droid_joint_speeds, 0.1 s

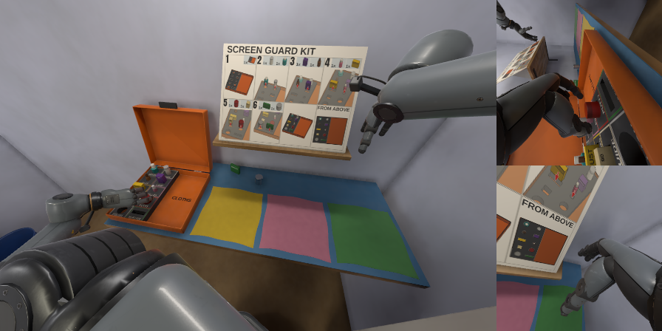R joints 142 39 -126 99 106 -46 76, 629 5 377, 0 0 -100, 100 0 0, 96, tips 17 -13 122, 29 106 123, 6 107 125, -18 107 121. L joints -51 42 35 74 -37 67 17, 218 654 70, 71 31 -63, -52 84 -18, 35, tips 16 -11 124, 27 -81 125, 6 -44 75, -13 -40 67. Torso joints 667. Base. Head 35 42. Camera 119 49 628, 61 43 -67, 57 -82 0

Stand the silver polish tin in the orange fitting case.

[-0.01, -0.01, 0.00, -0.01, 0.00, 0.00, 0.00, 0.00, 0.000, 0.000, 0.000, 0.000, 0.000, 0.000, 0.000, 0.000, 0.000, 0.000, 0.000, 0.000, -0.06, 0.10, 0.05, 0.14, 0.01, 0.11, 0.03, 0.64, 0.000, 0.000, 0.000, 0.000, 0.000, 0.000, 0.000, 0.000, 0.000, 0.000, 0.000, 0.000, 0.000, 0.000, 0.000, 0.00, 0.00, 0.00]
